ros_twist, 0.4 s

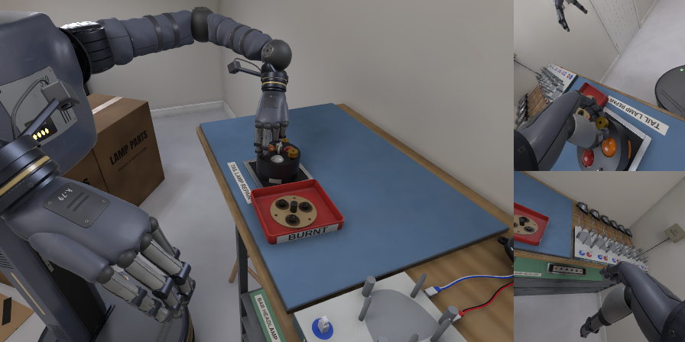R 430 -262 208, 0 0 -100, 100 0 0, 96, tips 15 -12 123, 21 106 124, 4 106 125, -13 107 122, -28 104 102. L 503 198 104, 0 0 -100, -6 100 0, 16, tips 16 -31 124, 24 -63 125, 7 -62 125, -10 -43 56, -22 -42 51. Base. Camera 595 -430 497, -14 79 -59, 98 18 1

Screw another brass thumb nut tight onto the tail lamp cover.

right_twist: {linear: {x: 0.000, y: 0.000, z: 0.000}, angular: {x: 0.00, y: 0.00, z: 0.00}}
right_gripper: {position: 0.096}
right_thumb: {thumb_x: 0.000, thumb_y: 0.000, thumb_z: 0.000}
right_index: {index_x: 0.000, index_y: 0.000, index_z: 0.000}
right_middle: {middle_x: 0.000, middle_y: 0.000, middle_z: 0.000}
right_ring: {ring_x: 0.000, ring_y: 0.000, ring_z: 0.000}
right_little: {little_x: 0.000, little_y: 0.000, little_z: 0.000}
left_twist: {linear: {x: 0.000, y: -0.002, z: -0.003}, angular: {x: 0.00, y: -0.01, z: -1.92}}
left_gripper: {position: 0.001}
left_thumb: {thumb_x: 0.000, thumb_y: 0.000, thumb_z: 0.000}
left_index: {index_x: 0.000, index_y: 0.000, index_z: 0.000}
left_middle: {middle_x: 0.000, middle_y: 0.000, middle_z: 0.000}
left_ring: {ring_x: 0.000, ring_y: 0.000, ring_z: 0.000}
left_little: {little_x: 0.000, little_y: 0.000, little_z: 0.000}
cmd_vel: {linear: {x: 0.000, y: 0.000}, angular: {z: 0.000}}
